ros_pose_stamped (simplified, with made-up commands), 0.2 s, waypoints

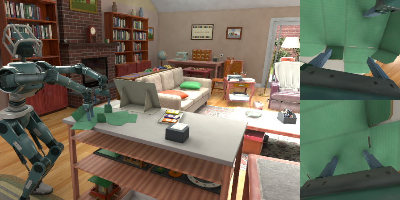R 529 -34 16, 10 0 -99, 2 -100 0, 80. L 575 135 84, -8 2 -100, -99 12 8, 110. Base. Camera 1056 -1677 608, -4 97 -26, 100 4 2
right_pose: {position: {x: 0.5286, y: -0.0340, z: 0.0155}, orientation: {x: -0.999, y: -0.008, z: -0.051, w: 0.001}}
right_gripper: {position: 0.0801}
left_pose: {position: {x: 0.5755, y: 0.1345, z: 0.0840}, orientation: {x: 0.662, y: -0.749, z: -0.034, w: 0.023}}
left_gripper: {position: 0.1100}
base: {forward: 0.0000, left: 0.0000, turn_left: 0.000}

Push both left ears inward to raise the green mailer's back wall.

right_pose: {position: {x: 0.5285, y: -0.0339, z: -0.0023}, orientation: {x: -0.999, y: -0.009, z: -0.051, w: 0.003}}
left_pose: {position: {x: 0.5425, y: 0.1343, z: 0.0937}, orientation: {x: 0.663, y: -0.748, z: -0.019, w: 0.012}}
base: {forward: 0.0002, left: 0.0002, turn_left: 0.000}
